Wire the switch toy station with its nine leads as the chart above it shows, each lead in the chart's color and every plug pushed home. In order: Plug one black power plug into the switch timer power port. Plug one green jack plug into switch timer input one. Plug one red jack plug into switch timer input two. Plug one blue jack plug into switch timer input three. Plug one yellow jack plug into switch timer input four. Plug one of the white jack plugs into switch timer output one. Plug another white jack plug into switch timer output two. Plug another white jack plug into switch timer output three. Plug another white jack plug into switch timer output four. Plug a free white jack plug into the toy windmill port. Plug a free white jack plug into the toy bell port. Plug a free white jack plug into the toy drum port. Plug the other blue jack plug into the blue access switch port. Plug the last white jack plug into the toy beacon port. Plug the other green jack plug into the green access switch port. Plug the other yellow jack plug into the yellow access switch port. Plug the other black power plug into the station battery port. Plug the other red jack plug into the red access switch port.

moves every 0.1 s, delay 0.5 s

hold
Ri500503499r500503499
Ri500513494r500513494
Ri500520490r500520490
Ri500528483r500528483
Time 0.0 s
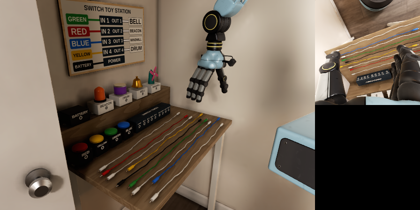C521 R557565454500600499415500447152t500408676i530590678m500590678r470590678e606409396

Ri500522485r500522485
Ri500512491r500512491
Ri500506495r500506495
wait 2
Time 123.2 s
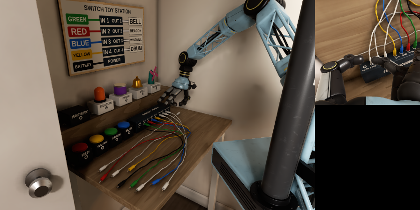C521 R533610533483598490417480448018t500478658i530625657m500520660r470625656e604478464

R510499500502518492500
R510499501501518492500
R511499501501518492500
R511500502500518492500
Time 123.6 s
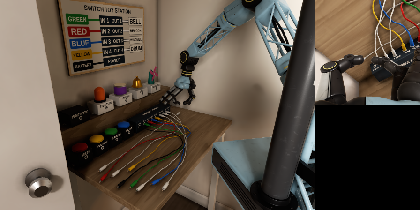C521 R538609534491600497405490472018t500478658i530625657m500520660r470625656e598472458

R511500501500518492500
R511501501499518492500
R511502501498518492500
R511502502498518492500
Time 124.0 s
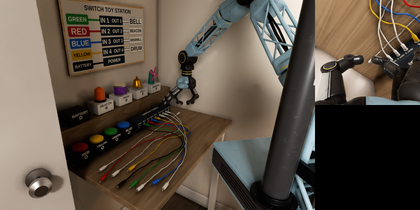C521 R542608534500600500400500494018t500478658i530625657m500520660r470625656e592470455

R512503503498518492500
R513506503497518492500
R514511503496518493500
R511517503497514494500
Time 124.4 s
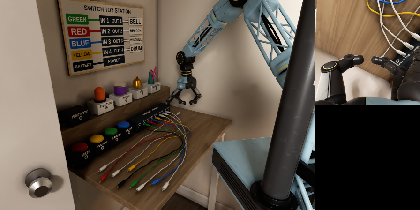C521 R547609534511599497403511520018t500478658i530625657m500520660r470625656e584470454

R506521504498510496500
R500523502
R499522503
R499518501
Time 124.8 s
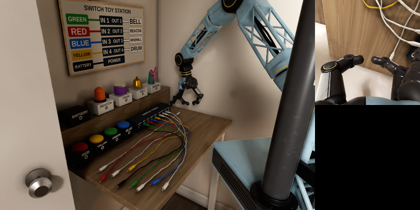C521 R553611535520597488415524547018t500478658i530625657m500520660r470625656e578476458

R499515500
R500509500
R501504499
hold
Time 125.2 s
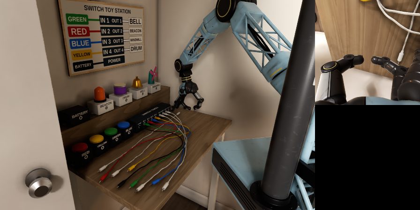C521 R554620536523596484420528554018t500478658i530625657m500520660r470625656e575483463

R500501500
hold
hold
R500501500
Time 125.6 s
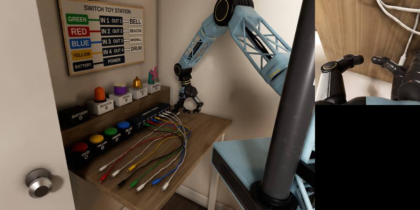C521 R554624536523596484420528553018t500478658i530625657m500520660r470625656e574485464

hold
R500501500
Ri500499501
hold
hold
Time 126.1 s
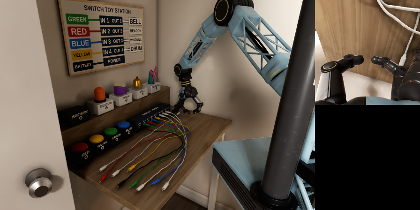C521 R554625536523596485420527553018t500478658i530625657m500520660r470625656e574485464

hold
hold
R501501499
hold
hold
Rr500499501
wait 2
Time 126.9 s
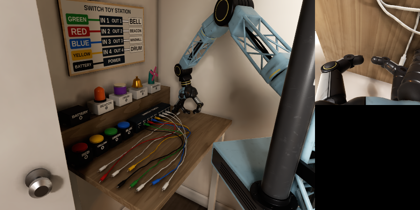C521 R554625537522596485420527553018t500478658i530624657m500520660r470625656e574485464

R500502500
Rr500499501
R500502500
hold
Rr500498502
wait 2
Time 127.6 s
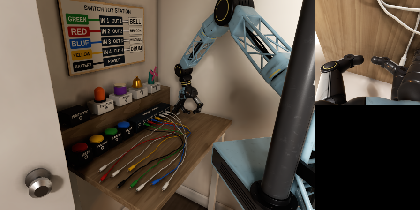C521 R554625536522596485420527553018t500478658i530625657m500520660r470625656e575485464

R503501498r500499501
R506501496
R511501493
R515501490i500498502
R518501487r500498502
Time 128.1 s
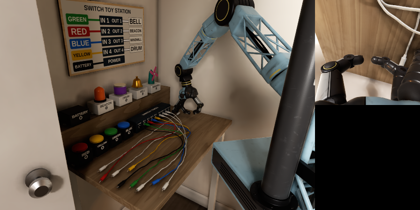C521 R554625536522597485420526554018t500478658i530625657m500520660r470625657e575485464

R520501486
R520501486
R520501486i500497503
R519501486
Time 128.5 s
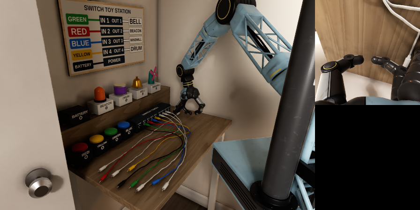C521 R558625534522597485420526554018t500478658i530626656m500520660r470626656e577483463

R518501487r500498501
R514501491
R509501494i500496503r500497502
Ri500496503r500495503
